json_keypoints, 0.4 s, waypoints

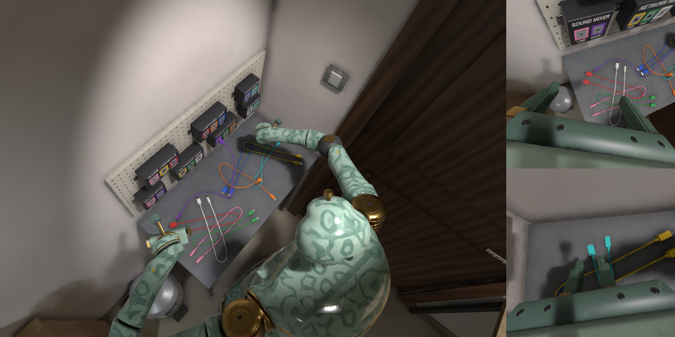R 592 -381 867, 18 -47 -87, -93 -36 0, 25. L 425 254 1061, 47 -18 -87, -35 -94 0, 110. Base. Camera 103 288 2103, 29 -36 -89, -63 -77 11
{"right": {"points": [570.1, -325.0, 970.8, 612.7, -372.7, 866.8, 571.0, -389.0, 866.9]}, "left": {"points": [368.5, 275.5, 1164.8, 402.0, 193.3, 1061.1, 447.1, 315.3, 1060.6]}, "base": [0.0, 0.0, 0.000]}

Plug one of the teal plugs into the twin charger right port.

{"right": {"points": [575.1, -351.8, 936.1, 618.7, -397.8, 831.7, 577.3, -414.9, 831.6]}, "left": {"points": [368.9, 275.3, 1164.6, 402.3, 193.2, 1060.9, 447.5, 315.1, 1060.4]}, "base": [-0.1, 0.1, 0.000]}
